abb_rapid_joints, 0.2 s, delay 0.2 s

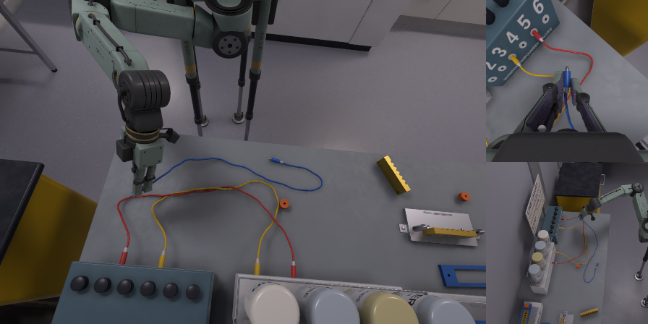R joints 92 105 -73 118 85 -85 88, 672 -266 129, 40 -29 -87, -81 -55 -19, 12. Torso joints 611. Base. Camera 887 -87 697, -39 12 -91, 14 99 7
MoveAbsJ [91.6,105.1,-72.8,118.1,84.5,-85.0,88.4], vmax, fine, tool0;
g_MoveTo 11.5;
Set_torso [610.7];
Set_base [0.0,0.0,0.0];

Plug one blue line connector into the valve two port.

MoveAbsJ [79.1,104.1,-76.6,108.7,84.4,-79.9,62.3], vmax, fine, tool0;
g_MoveTo 0.0;
Set_base [0.2,0.0,0.0];
